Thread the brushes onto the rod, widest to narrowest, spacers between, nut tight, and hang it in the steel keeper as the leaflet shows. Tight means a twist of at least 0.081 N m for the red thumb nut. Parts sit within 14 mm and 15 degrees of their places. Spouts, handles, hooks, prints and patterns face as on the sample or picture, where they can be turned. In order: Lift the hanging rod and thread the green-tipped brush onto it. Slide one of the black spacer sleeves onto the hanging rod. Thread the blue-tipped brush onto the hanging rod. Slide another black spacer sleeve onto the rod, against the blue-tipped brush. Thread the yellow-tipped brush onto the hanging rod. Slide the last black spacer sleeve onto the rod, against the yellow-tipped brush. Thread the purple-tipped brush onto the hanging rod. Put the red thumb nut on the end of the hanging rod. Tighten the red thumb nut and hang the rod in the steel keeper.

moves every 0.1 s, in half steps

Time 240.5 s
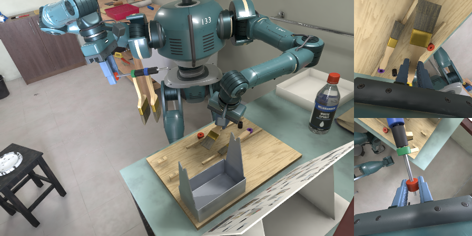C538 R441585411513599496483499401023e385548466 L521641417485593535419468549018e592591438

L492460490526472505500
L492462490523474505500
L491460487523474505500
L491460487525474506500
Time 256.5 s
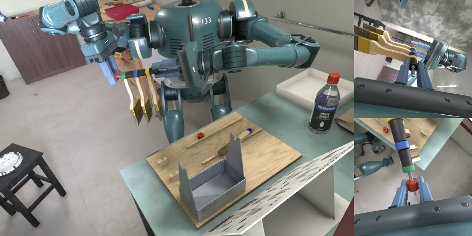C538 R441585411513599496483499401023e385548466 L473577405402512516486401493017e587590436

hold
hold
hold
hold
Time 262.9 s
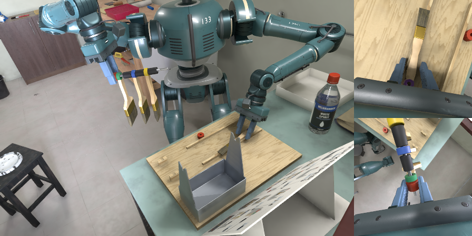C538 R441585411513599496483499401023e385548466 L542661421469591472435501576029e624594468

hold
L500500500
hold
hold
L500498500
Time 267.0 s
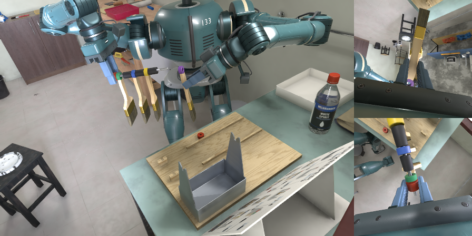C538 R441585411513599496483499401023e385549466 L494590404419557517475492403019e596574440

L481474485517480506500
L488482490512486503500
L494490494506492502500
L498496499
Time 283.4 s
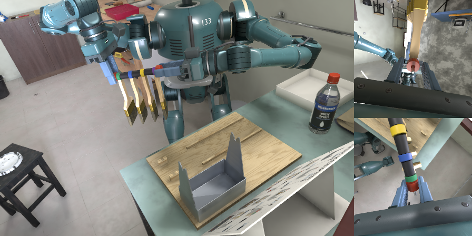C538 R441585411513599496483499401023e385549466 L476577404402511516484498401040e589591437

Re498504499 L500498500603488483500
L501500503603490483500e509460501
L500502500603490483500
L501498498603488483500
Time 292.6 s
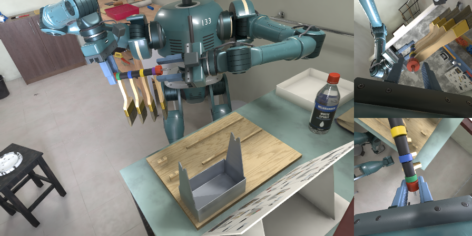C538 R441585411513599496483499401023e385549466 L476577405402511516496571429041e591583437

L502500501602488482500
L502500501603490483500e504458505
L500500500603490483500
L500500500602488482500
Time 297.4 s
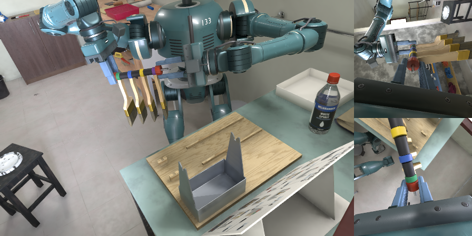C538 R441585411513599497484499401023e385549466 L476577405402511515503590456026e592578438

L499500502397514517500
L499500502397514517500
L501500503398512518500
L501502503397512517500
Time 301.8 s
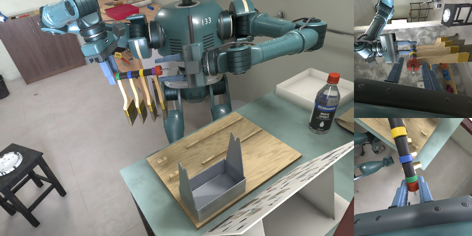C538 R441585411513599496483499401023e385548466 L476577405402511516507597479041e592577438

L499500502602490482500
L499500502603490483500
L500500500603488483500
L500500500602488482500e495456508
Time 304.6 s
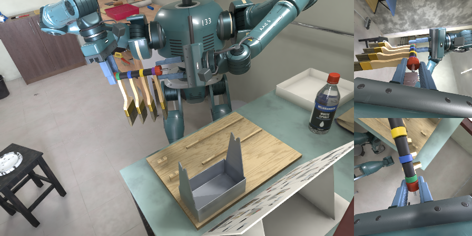C538 R441585411513599496483499401023e385549466 L476577405402510517496407536028e583547444

L500498500500500500497
hold
L500500500497500501500
L500500500476502504500
L500500500451506509500
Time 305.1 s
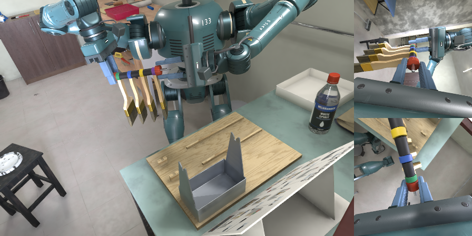C538 R441585411513599496483499401023e385549466 L476577405402511517497410543027e583548444

L500500500425508514500
L500500500407510516500
L500498500399512516500
L500498500398512518500e514530493
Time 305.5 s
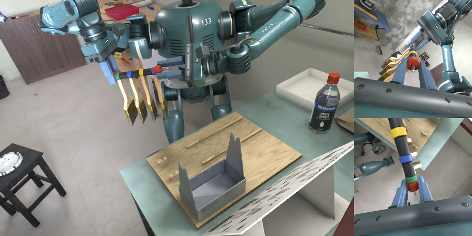C538 R441585411513599496483499401023e385549466 L476577405402511517510455589027e587554442

L499498502397512520500
L499500502398512518500
L499500502395512519500
L499500502398512518500
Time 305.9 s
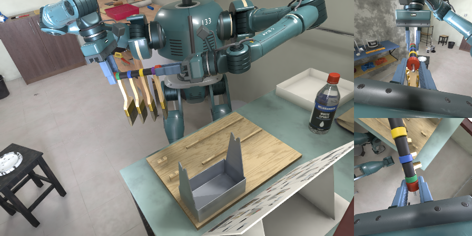C538 R441585411513599496483499401023e385549466 L476577405402511516519533593027e590562440

L501498503398512518500e509534494
L501498503398512518500
L499500502398512518500
L499500502398512518500
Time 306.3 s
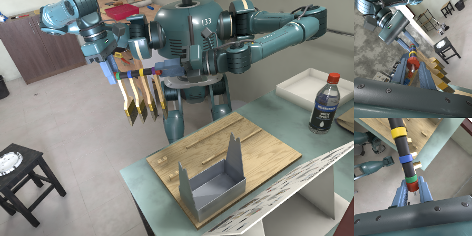C538 R441585411513599497484499401023e385549466 L476577405402511516517590540027e591570439

L499500502398512518500e502536494
L501500503398512518500
L501500503398514518500
L499500502398514518500
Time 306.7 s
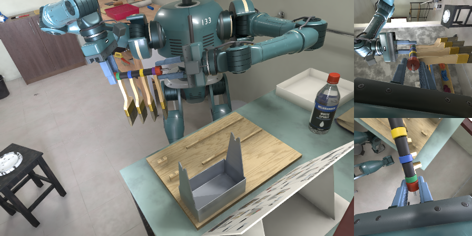C538 R441585411513599497484499401023e385548466 L476577405402511516505593463027e592578438

L499500502398512518500e496538495
Re500504500 L501500503397512520500
L501500503397512520500e497534498
L499500502398512518500
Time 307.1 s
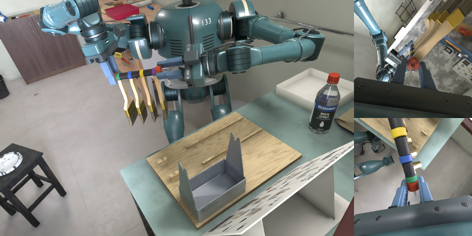C538 R441585411512599497484499401023e386549466 L476578405402511516490539409027e591586437

L499496502398514518500
L501500503398514518500
L499502502398512518500
L499500502397512517500
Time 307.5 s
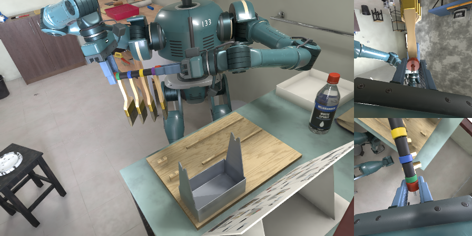C538 R441585411513599496483498401023e386550466 L476577404402511516481463409028e589594436

L499500502395514519500
L501500503395514519500e484528499
L500500500397512517500
L499500502394512518500
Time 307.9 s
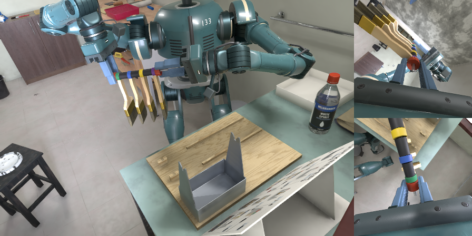C538 R441584411513599495483497402023e385549466 L476577405402511516484408464028e585600437

L499500502394512518500
L500500500399512516500
L500498500415510514500
L498498499436506511500
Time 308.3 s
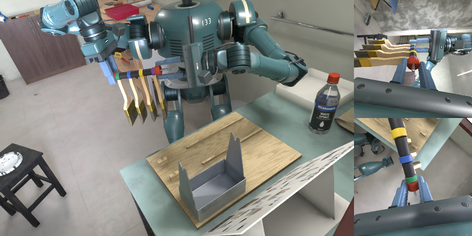C538 R441585411513599495483498402023e385549466 L476578405402512517495407535027e581606437

L499498502464504508500
L499498502
L500500500496500502500
hold
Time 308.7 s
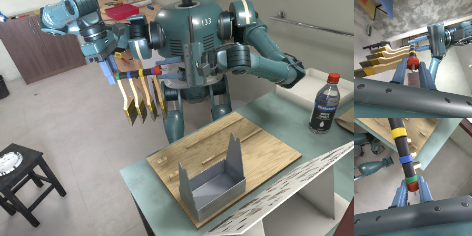C538 R441585411513599495483498402023e385549466 L476578405402511516498413549027e580608437

R502500501503500499500 L499498502497500501514
hold
hold
L500500500500500500500
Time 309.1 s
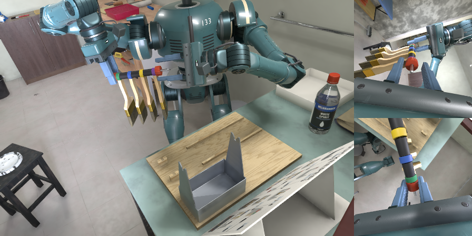C538 R441585411513599497483499401023e386549466 L476577405402511516498414550041e580608437

L503500499
L514500497
L528498497
L550496504502502501500e535500513
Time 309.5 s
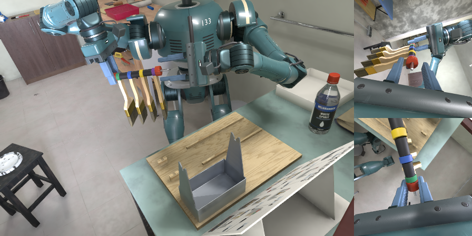C538 R441585411513599497483499401023e386549466 L479577404402511516498413550041e582608437

L563496517505506503500e544508521
R500498500 L546500554512512508500e536526525
L519504593516520512500e524544530
L504506609519524515500e516550531
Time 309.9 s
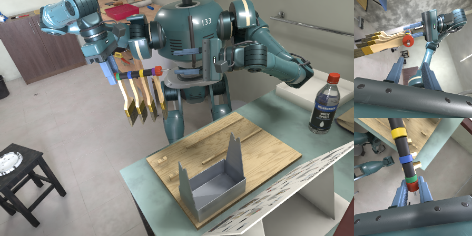C538 R441585411513599497483499401023e385549466 L488577416403504525507410543041e590613443

L504506612519524515500e510554533
L504506612519524515500e495568537
L505508610519524515500e489570540
L504506602519522512500
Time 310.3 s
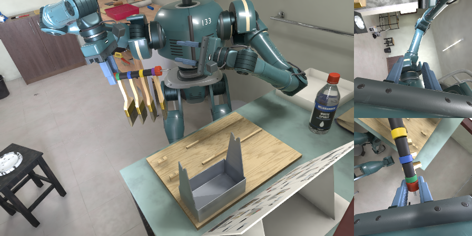C538 R441585411513599497483499401023e385549466 L489579440410489541524407526041e591627451

L503504592517520511500
L502504568512514510500
L503502540507508507500
L503500518503506502500
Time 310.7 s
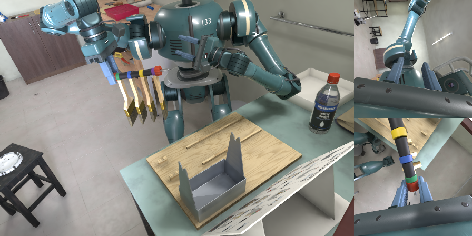C538 R441585411513599497483499401023e385549466 L490579456415478549532407514041e590635457

hold
R504498500500504500500
R510500499500510500500
R517502499501518498500
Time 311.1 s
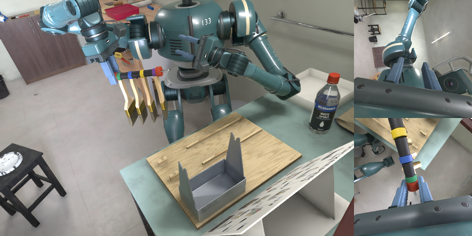C538 R442585411512599496479499402023e386548466 L490579456416478550533406513041e590635457

R523504498503524499500
R531506496503530499500
R537506495503534499500
R537506495502538501500
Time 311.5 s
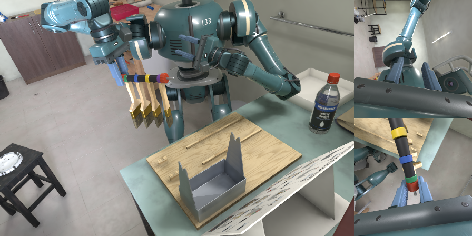C538 R449586410511599496458501409023e390546463 L490579456416478550533406513041e589635457

R538508493500536500500
R540510493501536498500
R543510492501536498500e534476484
R545512489503536499500
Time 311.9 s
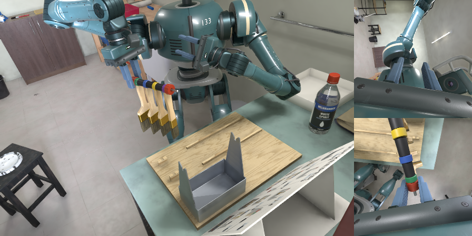C538 R457589408509599495434502425023e396541459 L490579456416478550533406513041e589635457

R546512487503536499500
R549516484501536498500 L500502500
R549516484501536498500
R550516482501536498500
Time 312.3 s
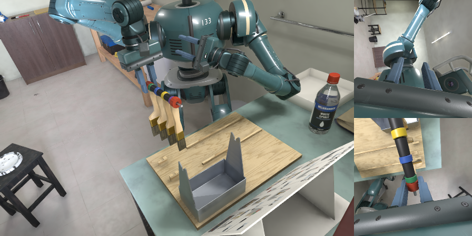C538 R468592405507600495416503446023e406538454 L490579456416478550533406513041e590635458

R551516480501536498500
R552516479501538498500
R552516479501538498500
R552516479501536498500e557492482
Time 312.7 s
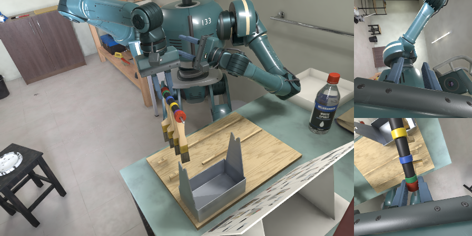C538 R479596400505600495404504472023e417536448 L490579456416478550533406513041e590635458

R550516477499536497500e557494482
R551516476499536497500e555498481
R551516476500536496500e555504481
R549516475500536496500e554506482
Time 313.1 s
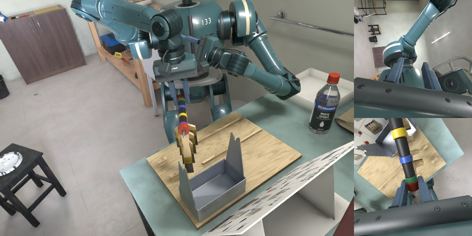C538 R490600394506600495400506500023e430536444 L490580456416478550533406513041e590635457

R548514474500536496500
R546512473499536497500
R546512473499536497500
R546512473498536496500
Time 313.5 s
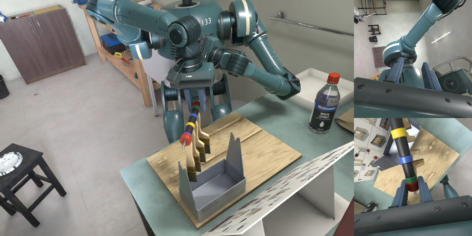C538 R501604388506600495404507528023e442538440 L490579456416478550533406513041e589635457

R542510472498534496500
R539508473498536496500
R537506472498536496500
R536504470498536496500
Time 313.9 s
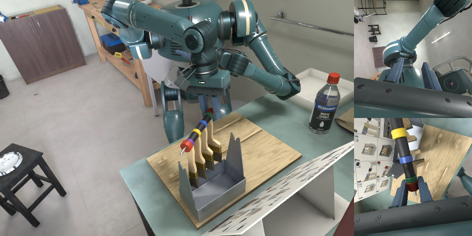C538 R510606382507599492416510553023e452542438 L490579456416478550533406513041e589635457

R534500469498536496500
R531500470496536495500e538528489
R528498471496534495500e533534486
R526498474498532496500e534534491
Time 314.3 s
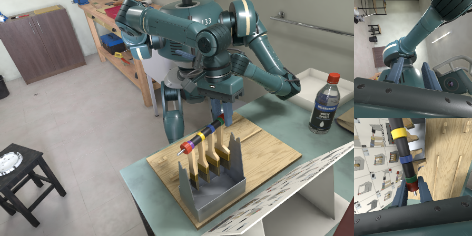C538 R517606375508599489434514574023e461549436 L490579456416478550533406513041e590635457

R521496478498528496500e534524495
R515496484497520498500e526516500
R508498488497512501500
hold
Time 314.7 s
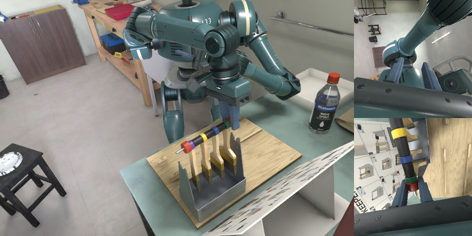C538 R520606371507599486447515583023e467554435 L490580456416478550533406513041e590635457

hold
hold
hold
R500498500499502502500
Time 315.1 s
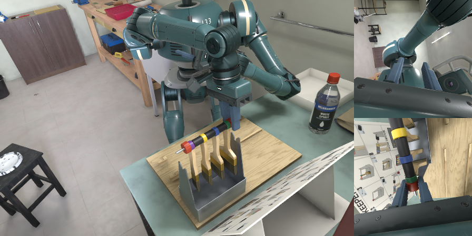C538 R520606371507599486447515583023e467554435 L490579456416478550533406513041e589635457

R500502500
R500508500
R500520500e490510494
R498534499497500501500e484514488
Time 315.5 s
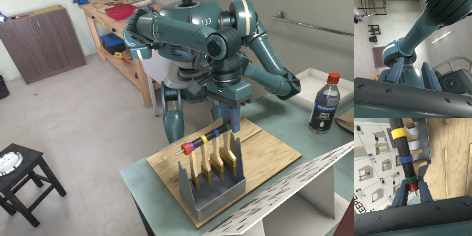C538 R520609371506599486448516584023e466555434 L490579456416478550533406513041e589635457

R498540499e488514490
R501536498e493512496
R500532500e496510495
R500530500e498508496
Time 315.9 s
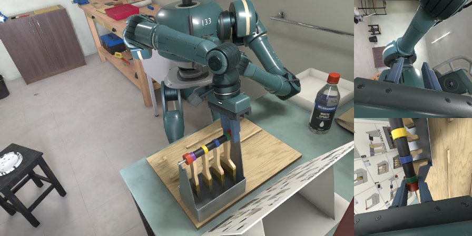C538 R520617371507599485448516584023e464558433 L490579456416478550533406513041e590635457

R498524499
R500518500
R500514500
R500510500
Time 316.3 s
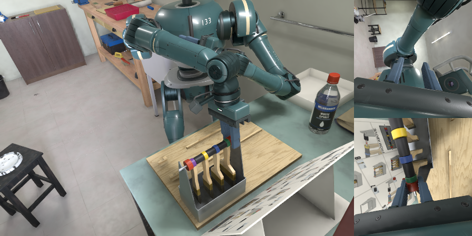C538 R520622371507599485448516584023e464560432 L490579456416478550533406513041e590635458

R500506500
hold
hold
R500500500500500500517
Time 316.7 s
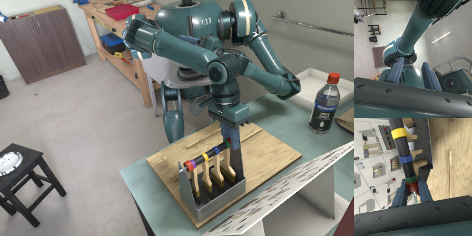C538 R520623371506599485448516584023e464560432 L490579456416478550533406513041e590635458

hold
hold
hold
hold
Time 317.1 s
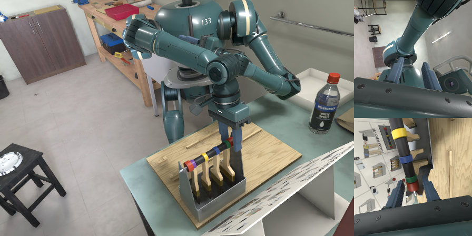C538 R520623371506599485448516584040e464560432 L490579456416478550533406513041e590635458

R499492502
R497478505
R496458510
R494442513
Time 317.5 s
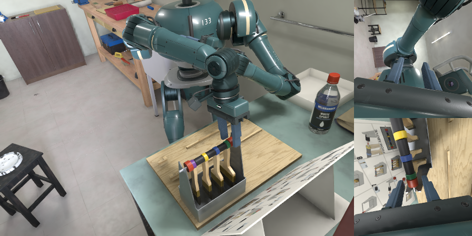C538 R520618372506599485448516584040e463557432 L490579456416478550533406513041e590635458

R487436525
R480434535
R475442543
R473456542
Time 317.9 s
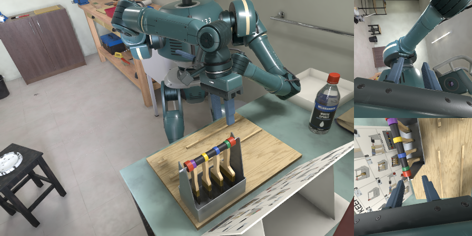C538 R516604379506599484448517584040e456546436 L490579456416478550533406513041e590635458

R480470532
R488482519
R495492508
hold
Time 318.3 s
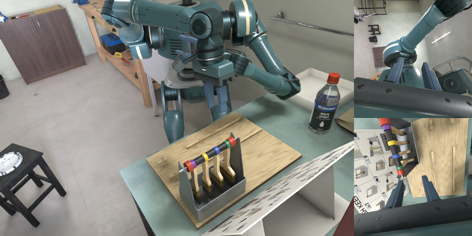C538 R513600384507599485448517584040e450541438 L490579456416478550533406513041e590635458

hold
hold
hold
hold
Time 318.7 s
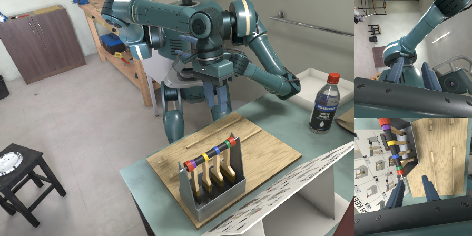C538 R513599384507599485448516584040e450541438 L490579456416478550533406513041e590635458

hold
hold
hold
hold
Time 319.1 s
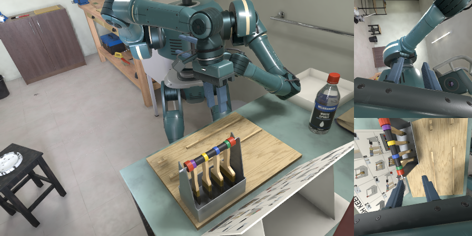C538 R513600384506599485448516584040e450541438 L490579456416478550533406513041e590635458

done
